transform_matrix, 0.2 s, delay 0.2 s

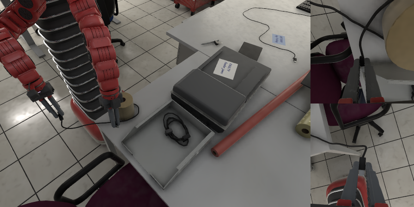R 399 -341 81, 35 3 -94, -34 -93 -16, 14. L 595 -190 71, 27 -20 -94, 7 98 -19, 9. Camera 981 -352 730, -42 43 -80, 69 72 2
right matrix: 0.873 -0.339 0.352 0.399 -0.373 -0.927 0.032 -0.341 0.315 -0.160 -0.935 0.081; gripper: 0.014
left matrix: -0.961 0.065 0.268 0.595 0.010 0.979 -0.201 -0.190 -0.276 -0.191 -0.942 0.071; gripper: 0.009

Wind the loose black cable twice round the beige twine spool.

right matrix: 0.877 -0.351 0.328 0.405 -0.379 -0.925 0.023 -0.335 0.296 -0.144 -0.944 0.086; gripper: 0.000
left matrix: -0.845 -0.428 0.322 0.622 -0.504 0.839 -0.207 -0.143 -0.181 -0.338 -0.924 0.067; gripper: 0.000
